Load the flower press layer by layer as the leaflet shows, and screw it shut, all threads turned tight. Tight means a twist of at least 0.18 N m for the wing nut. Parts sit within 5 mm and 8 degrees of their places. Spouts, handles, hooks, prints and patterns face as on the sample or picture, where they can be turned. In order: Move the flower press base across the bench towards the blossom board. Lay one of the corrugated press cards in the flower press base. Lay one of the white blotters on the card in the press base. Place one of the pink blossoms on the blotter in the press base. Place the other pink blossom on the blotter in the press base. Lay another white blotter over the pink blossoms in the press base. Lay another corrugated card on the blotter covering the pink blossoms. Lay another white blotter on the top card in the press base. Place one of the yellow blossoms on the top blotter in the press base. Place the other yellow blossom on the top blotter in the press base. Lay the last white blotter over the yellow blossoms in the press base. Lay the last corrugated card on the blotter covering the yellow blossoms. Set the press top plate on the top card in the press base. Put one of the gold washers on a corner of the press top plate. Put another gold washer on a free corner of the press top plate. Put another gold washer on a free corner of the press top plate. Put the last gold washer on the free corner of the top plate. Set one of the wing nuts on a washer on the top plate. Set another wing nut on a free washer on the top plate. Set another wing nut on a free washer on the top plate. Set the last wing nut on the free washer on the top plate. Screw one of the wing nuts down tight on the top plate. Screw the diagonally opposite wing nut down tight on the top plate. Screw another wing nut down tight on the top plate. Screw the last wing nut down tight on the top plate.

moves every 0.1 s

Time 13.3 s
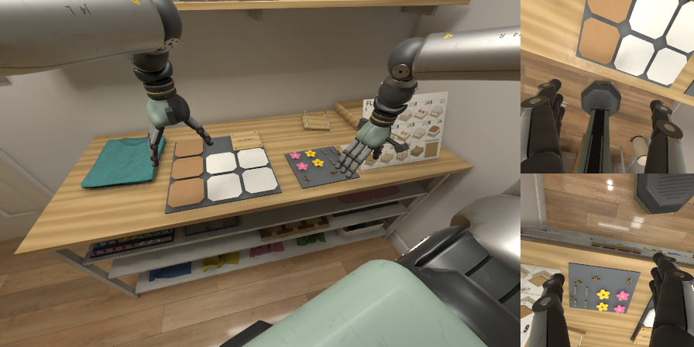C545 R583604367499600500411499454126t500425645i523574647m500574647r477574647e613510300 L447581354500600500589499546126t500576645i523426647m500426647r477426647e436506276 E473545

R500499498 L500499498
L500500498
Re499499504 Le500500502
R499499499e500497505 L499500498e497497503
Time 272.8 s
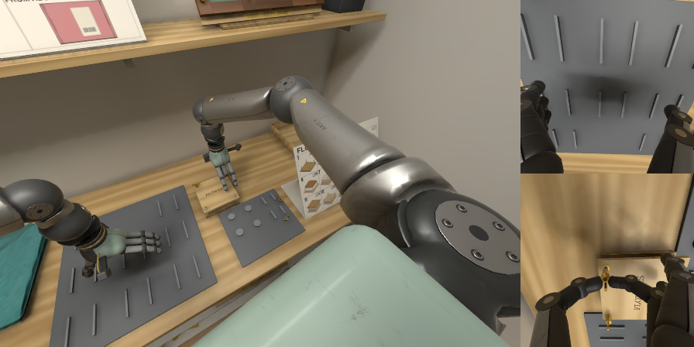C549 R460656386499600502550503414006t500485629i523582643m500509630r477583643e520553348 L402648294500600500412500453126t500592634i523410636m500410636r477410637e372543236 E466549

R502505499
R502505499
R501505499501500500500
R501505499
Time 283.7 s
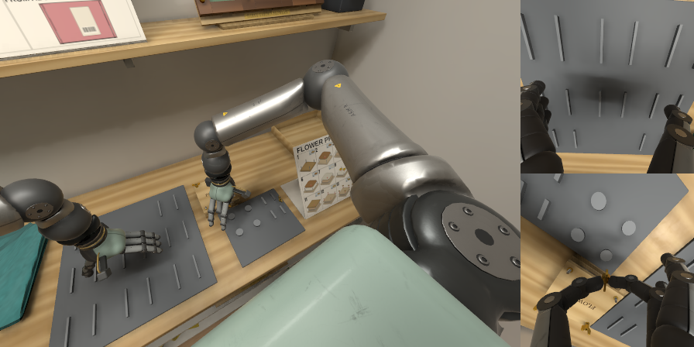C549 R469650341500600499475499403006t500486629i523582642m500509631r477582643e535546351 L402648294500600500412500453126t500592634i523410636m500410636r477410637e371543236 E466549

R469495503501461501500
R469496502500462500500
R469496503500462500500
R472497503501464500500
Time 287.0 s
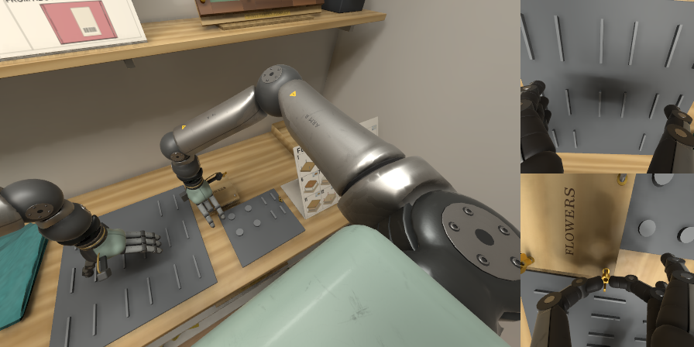C549 R449657344501600501567500426006t500486629i523582642m500509631r477582643e512547345 L402648294500600500412500453126t500592634i523410636m500410636r477410637e372543236 E466549

R501505499
R501505499
R501505500
R501505500
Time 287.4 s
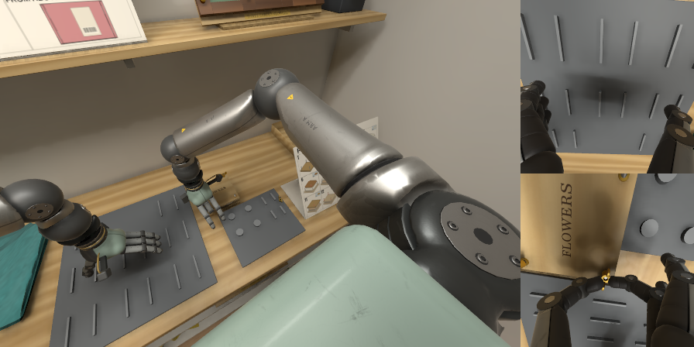C549 R448660344502600501567500426005t500486629i523582642m500509631r477582643e511548344 L402648294500600500412500453126t500592634i523410636m500410636r477410637e372543236 E466549

R501499499
hold
hold
hold
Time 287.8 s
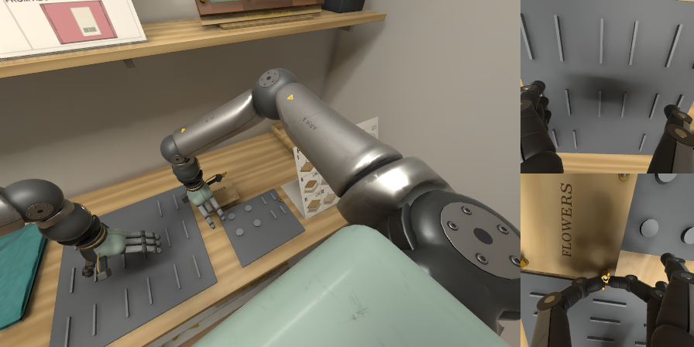C549 R448660344502600501567500426005t500486629i523582642m500509631r477582643e511548344 L402648294500600500412500453126t500592634i523410636m500410636r477410637e372543236 E466549

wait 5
Rt500502499m500497498
Rt500501500m500499500
Rt500499500m500501500
hold
Rt500498500m500502500
R502498500t500497500i500504498m500504500r500504498
R502491500t500495500i500512493m500507500r500512493
R503484500500501500500t500492500i500514491m500509500r500515490
R513483502500510501500t500494500i500513491r500513491
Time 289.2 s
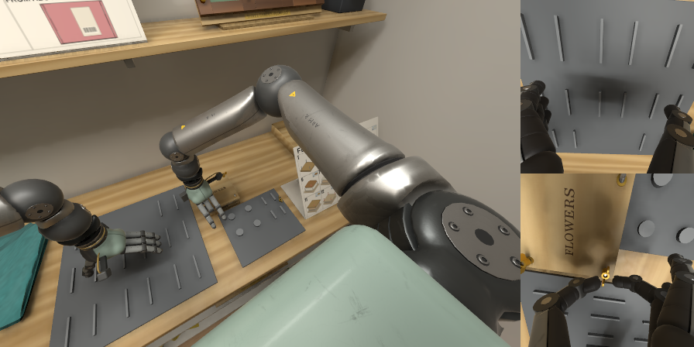C549 R449656344502600501567500426017t500481630i523592637m500516631r477592637e512546345 L402648294500600500412500453126t500592634i523410636m500410636r477410637e372543236 E466549

R525487504500520501500t500497500i500510493r500509493
R538495506500529501500m500502500r500506495
R545501507500535501500i500503498
R549504508500538501500i500501499r500502498
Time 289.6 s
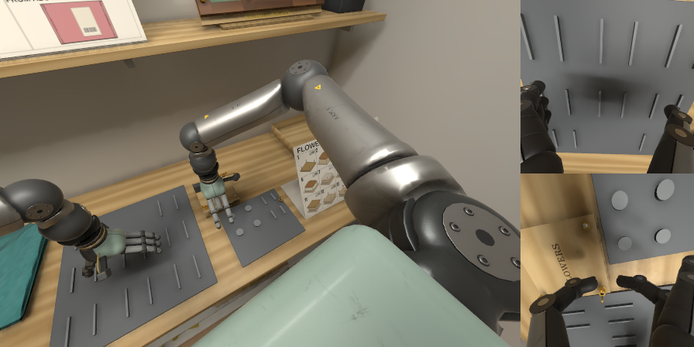C549 R464654347501600501531500405024t500478629i523602630m500520631r477601630e528546350 L402648294500600500412500453126t500592634i523410636m500410636r477410637e372543236 E466549

R548504507500538501500e546506508
R547504507500538500500
R548504507499538500500i500502498
R548505507499538501500r500501500
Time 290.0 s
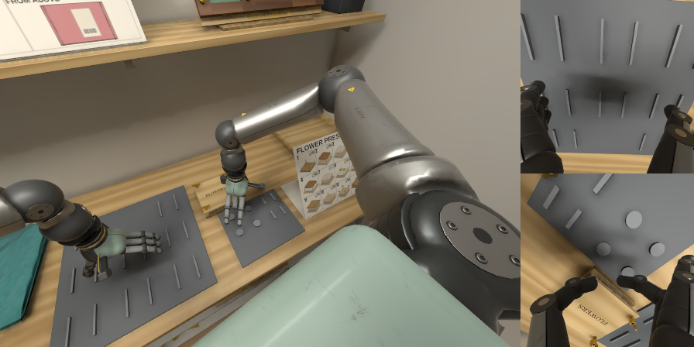C549 R484656350501600500474500403025t500478629i523600631m500520631r477602629e549550353 L402649294500600500412500453126t500592634i523410636m500410636r477410637e372543236 E466549

R548504507500538501500
R547504508500538500500
R546505508500537500500e543505491
R544507509500530501500e540503490
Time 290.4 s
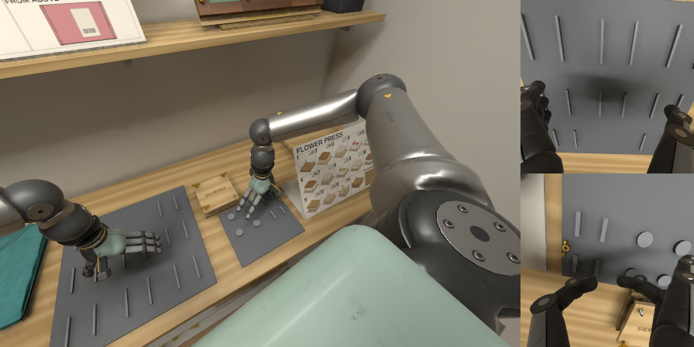C549 R505658354500600499425499434025t500478629i523600631m500520631r477603629e571553349 L402648294500600500412500453126t500592634i523410636m500410636r477410637e371543236 E466549

R539508511500520500500
R531508510500511500500
R520507508
R509503504
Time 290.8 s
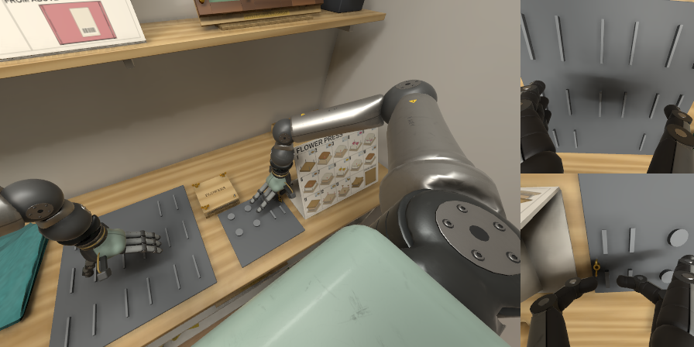C549 R518662358499600499414499450025t500478629i523600631m500520631r477603629e583554345 L402648294500600500412500453126t500592634i523410636m500410636r477410637e371543236 E466549

hold
hold
R500499499
hold
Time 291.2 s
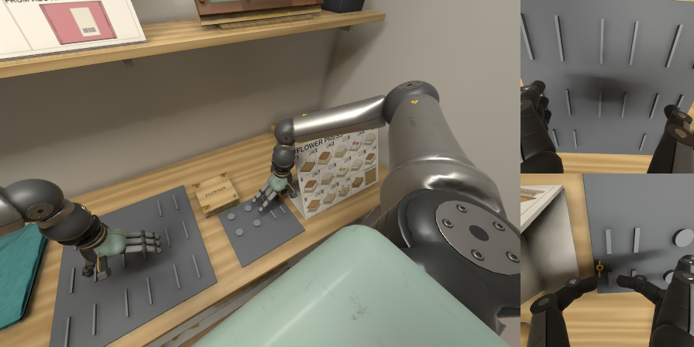C549 R520662359499600500414499449025t500478629i523600631m500520631r477603629e583554345 L402648294500600500412500453126t500592634i523410636m500410636r477410637e371543236 E466549

hold
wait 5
R499499498
R498499498
hold
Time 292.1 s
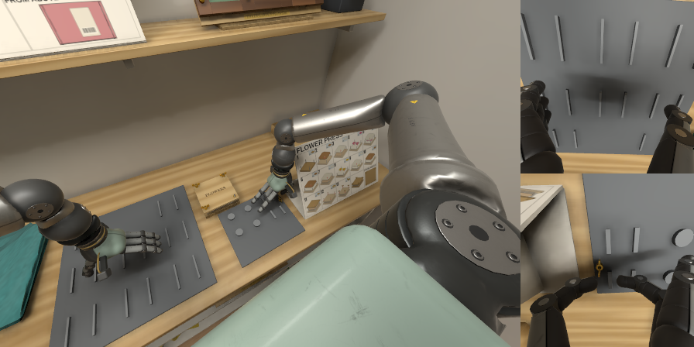C549 R519662359499600500414499449025t500478629i523600631m500520631r477603629e583554345 L402648294500600500412500453126t500592634i523410636m500410636r477410637e371543236 E466549

hold
hold
R505504501500501500500
R508510503
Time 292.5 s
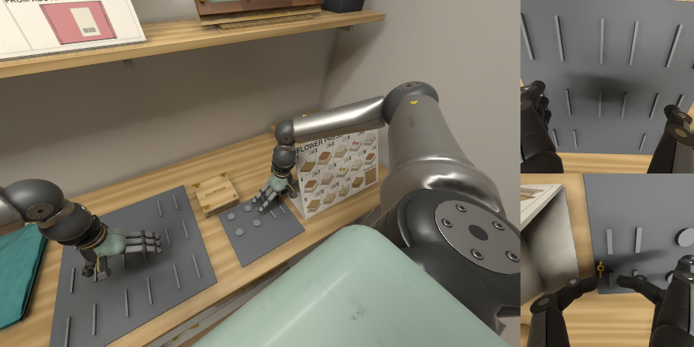C549 R521664360499600500413499450025t500478629i523600631m500520631r477603629e583555345 L402648294500600500412500453126t500592634i523410636m500410636r477410637e371543236 E466549

R506514502
R503515500
R501514499
R500511499
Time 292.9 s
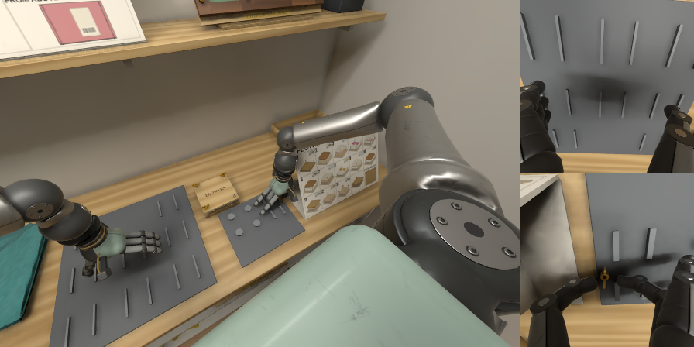C549 R522670360499600500413499450025t500478629i523600631m500520631r477603629e583557345 L402648294500600500412500453126t500592634i523410636m500410636r477410637e371543236 E466549

R500505499
hold
R500499499500500500500
hold
Rt500502500i500502498m500498500
Rt500505500m500495500
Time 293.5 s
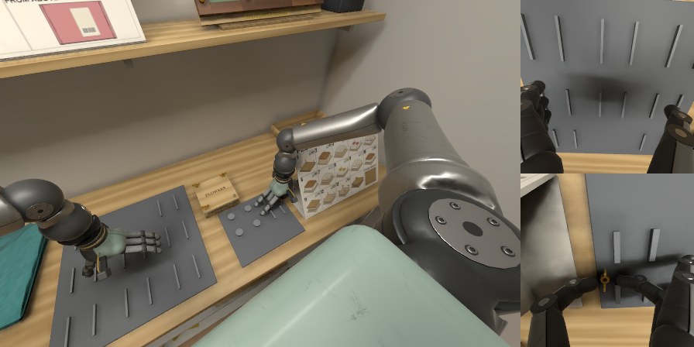C549 R522671360499600499413499450025t500478629i523600631m500520631r477603629e582558345 L402648294500600500412500453126t500592634i523410636m500410636r477410637e371543236 E466549

Rm500495500
Rt500504500m500495500
Rt500504500m500495500
Rm500495500
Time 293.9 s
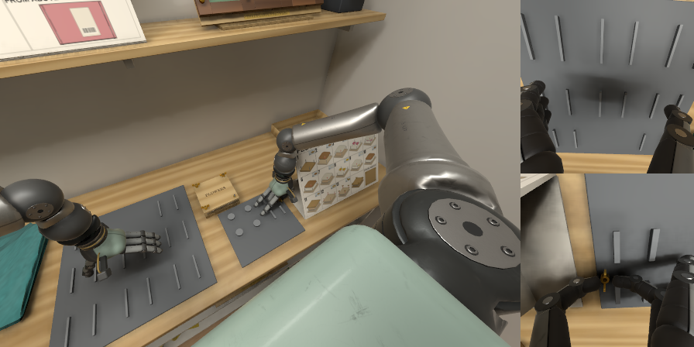C549 R522671360499600499413499450013t500483630i523600632m500514631r477603629e582558345 L402648294500600500412500453126t500592634i523410636m500410636r477410637e371543236 E466549

Rt500504499m500495499
Rt500504499m500494499
Rt500504499m500495500
Rt500500499m500499499
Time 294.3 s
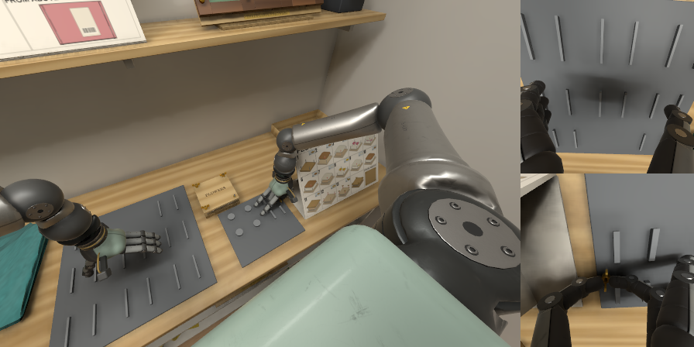C549 R522671360499600499413499450006t500486630i523600632m500509631r477603629e582558345 L402648294500600500412500453126t500592634i523410636m500410636r477410637e371543236 E466549

Rt500502498i500501499m500496497r500498502
Rt500503497i500498502m500495496r500495505
R500498499t500504498i500495504m500494497r500494505
R499491499i500495504r500493505
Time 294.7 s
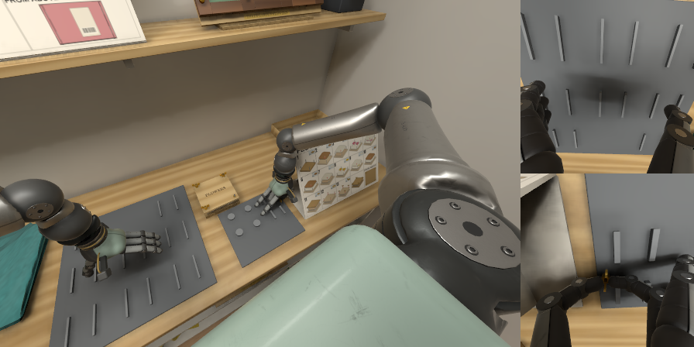C549 R522671360499600499413499450006t500485629i523597634m500509630r477599633e582558345 L402648294500600500412500453126t500592634i523410636m500410636r477410637e371543236 E466549

R498483498i500495503r500494505
R491477493i500496503r500493505
R482474490i500496503r500493504e488488506
R474475488500498500500i500495503r500496502
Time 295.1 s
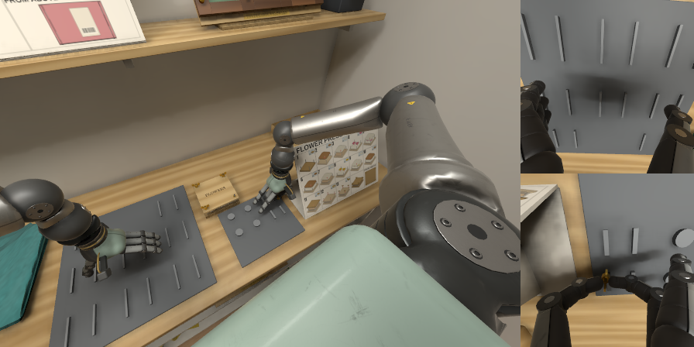C549 R518664359499600499413499450006t500486629i523592638m500509631r477591638e581554346 L402648294500600500412500453126t500592634i523410636m500410636r477410637e371543236 E466549

R470477488500493499500i500498501r500496503
R469483492500480499500r500494503
R471488497500468500500i500498501r500495503
R473492499500463500500i500496502r500499501
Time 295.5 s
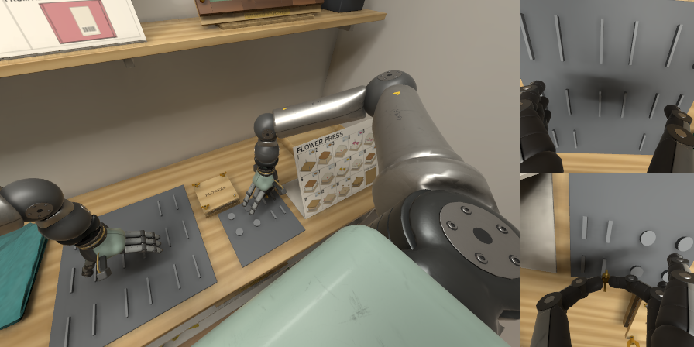C549 R504654355500600499431499428006t500486629i523589640m500509631r477584642e571551350 L402648294500600500412500453126t500592634i523410636m500410636r477410637e371543236 E466549

R472493500500461500500r500498501e469490507
R472493501500462500500i500496502r500499500
R472492502501462500500i500496502r500501499
R472493501500463501500r500499500
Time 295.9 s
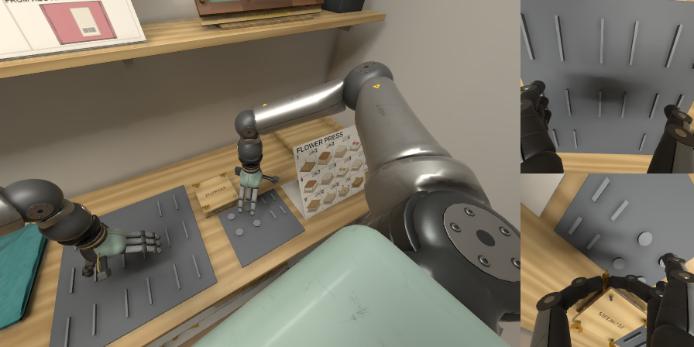C549 R492652356500600499482499402006t500486629i523584642m500509631r477583643e558547352 L402648294500600500412500453126t500592634i523410636m500410636r477410637e371543236 E466549

R471493501500462501500
R471493501500462500500e469490501
R472493501501462500500e467489499
R476495501501466500500
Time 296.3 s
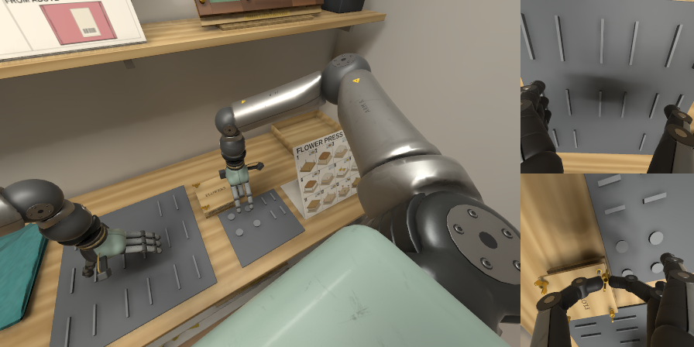C549 R479649357499600499539500408006t500486629i523582643m500509631r477582643e545543352 L402649294500600500412500453126t500592634i523410636m500410636r477410637e371543236 E466549

R481499500500473500500
R490507500500485500500
R498514499
R501510499
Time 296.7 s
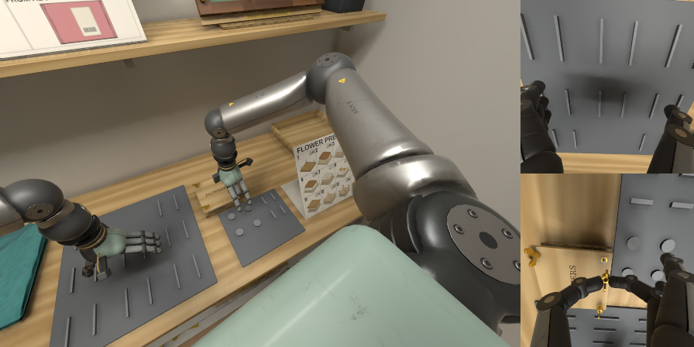C549 R474652357500600499562500421006t500486629i523582643m500509631r477582643e539544352 L402648294500600500412500453126t500592634i523410636m500410636r477410637e372543236 E466549

hold
hold
hold
hold
hold
